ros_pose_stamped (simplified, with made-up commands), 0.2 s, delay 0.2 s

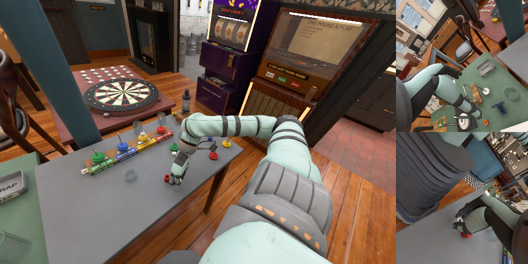R 293 -275 41, 0 0 -100, -13 99 0, 9, tips 13 28 104, 18 49 105, 4 51 105. L 515 205 284, 0 0 -100, -100 0 0, 81, tips 13 10 103, 18 -89 104, 3 -90 105. Base. Head -52 37. Camera 116 -70 516, 40 -63 -66, -78 -61 11
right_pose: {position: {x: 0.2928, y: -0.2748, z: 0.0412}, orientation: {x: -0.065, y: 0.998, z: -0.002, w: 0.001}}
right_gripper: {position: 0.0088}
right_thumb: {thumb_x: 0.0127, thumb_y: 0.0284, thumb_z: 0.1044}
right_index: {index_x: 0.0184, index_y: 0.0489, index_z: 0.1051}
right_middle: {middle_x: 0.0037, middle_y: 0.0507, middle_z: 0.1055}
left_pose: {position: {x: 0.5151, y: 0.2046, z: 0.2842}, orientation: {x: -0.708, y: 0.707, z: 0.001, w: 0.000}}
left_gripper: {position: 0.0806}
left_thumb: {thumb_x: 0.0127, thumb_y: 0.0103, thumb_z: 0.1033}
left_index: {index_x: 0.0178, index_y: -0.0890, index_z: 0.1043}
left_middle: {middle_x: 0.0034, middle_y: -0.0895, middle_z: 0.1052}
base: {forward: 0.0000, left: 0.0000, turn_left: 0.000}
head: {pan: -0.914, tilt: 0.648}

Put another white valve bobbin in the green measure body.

right_pose: {position: {x: 0.3699, y: -0.2393, z: 0.0786}, orientation: {x: -0.041, y: 0.999, z: -0.002, w: -0.003}}
right_gripper: {position: 0.0000}
right_thumb: {thumb_x: 0.0138, thumb_y: 0.0389, thumb_z: 0.1013}
right_index: {index_x: 0.0170, index_y: 0.0426, index_z: 0.1034}
right_middle: {middle_x: 0.0032, middle_y: 0.0475, middle_z: 0.1040}
left_pose: {position: {x: 0.5161, y: 0.2047, z: 0.2836}, orientation: {x: -0.708, y: 0.707, z: 0.001, w: 0.000}}
